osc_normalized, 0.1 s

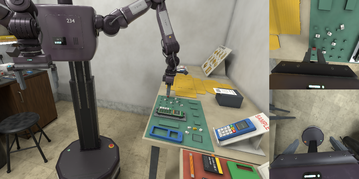R 370 -61 1058, 0 0 -100, 0 -100 0, 110. L 148 580 890, 0 0 -100, 90 -43 0, 20. Base. Camera 947 222 1276, -90 15 -40, 16 99 2

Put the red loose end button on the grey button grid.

[0.000, 0.000, 0.000, 0.000, 0.000, 0.000, -1.00, 0.000, 0.000, -0.025, 0.000, 0.000, 0.000, 0.63, 0.000, 0.000, 0.000]
